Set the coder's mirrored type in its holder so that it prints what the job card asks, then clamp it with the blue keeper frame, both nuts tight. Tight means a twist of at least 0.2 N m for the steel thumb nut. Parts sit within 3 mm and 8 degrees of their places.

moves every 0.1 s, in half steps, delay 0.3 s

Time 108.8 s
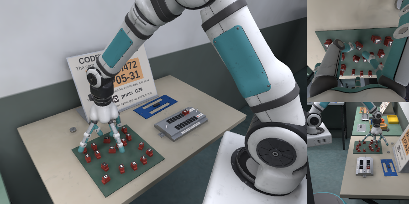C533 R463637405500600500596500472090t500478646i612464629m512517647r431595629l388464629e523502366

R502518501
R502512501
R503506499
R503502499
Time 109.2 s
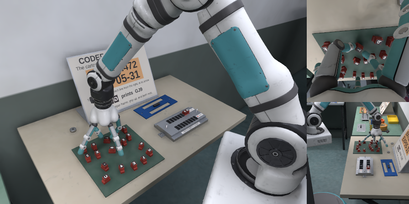C533 R463641405500600500595500468090t500478646i612464629m512517647r431595629l388464629e521503367

hold
hold
Rt500503500m499499500
hold
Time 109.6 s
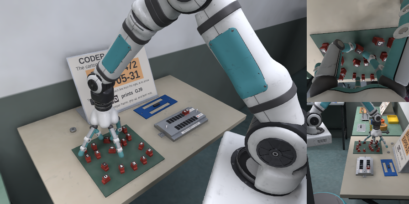C533 R463642405500600500595500469090t500478646i612464629m512517647r431595629l388464629e521504368

Rm499499500
Rt500503500m499499500
Rm499498500
Rt500503500
hold
Rt500501500m499499500
hold
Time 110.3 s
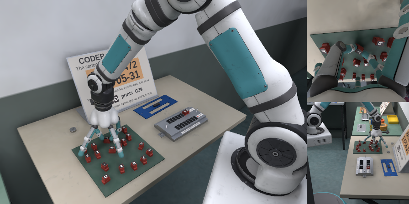C533 R463642405500600500595500469085t500483646i612464629m511514647r431595629l388464629e521504368

Rt500501500
Rt500502500m499498500
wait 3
R502494501t500500499m500498500
R502472501
R507450504499496502500
R529442514500480500500
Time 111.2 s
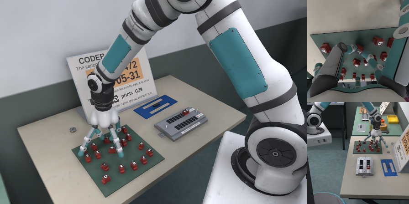C533 R463642405500600500595500469084t500484647i612464629m510514648r431595629l388464629e521504367

R553450528503460499500
R579470543504438497500
R598488555504422496500
R607496559505414494500
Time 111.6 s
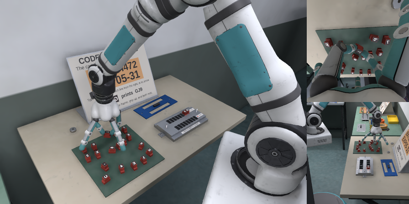C533 R467632407500600500598500479085t500483646i612464629m511514648r431595629l388464629e529498365

R607498559505414494500
R605500558505414494500
R605500558506414492500
R603500558505416489500
